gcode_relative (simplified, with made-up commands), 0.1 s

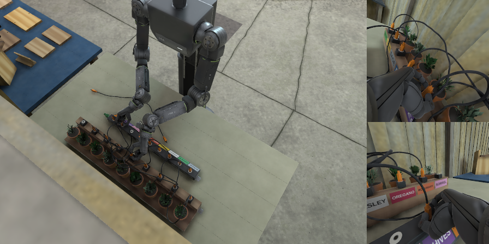R 530 -49 42, 67 33 -66, 57 -80 18, 0, tips 19 31 88, 15 50 91, 5 38 53, -9 36 46, -19 35 42. L 659 138 124, 83 -43 -35, -37 -90 25, 1, tips 12 -30 90, 16 -49 93, 6 -38 52, -9 -37 46, -19 -36 42. Base. Camera 913 634 1314, -41 -29 -87, -58 82 0

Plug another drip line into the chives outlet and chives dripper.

T1 G91 G1 X0.0 Y0.0 Z0.0 A0.0 B0.0 C0.0 S0.0
T2 G91 G1 X-0.1 Y0.0 Z-1.2 A0.0 B0.0 C0.0 S0.0
T2 M100 (thumb) 0.7 -1.7 -2.2
T2 M100 (index) 0.5 1.0 -1.6
T2 M100 (middle) 0.0 0.0 1.1
T2 M100 (ring) 0.1 0.1 1.3
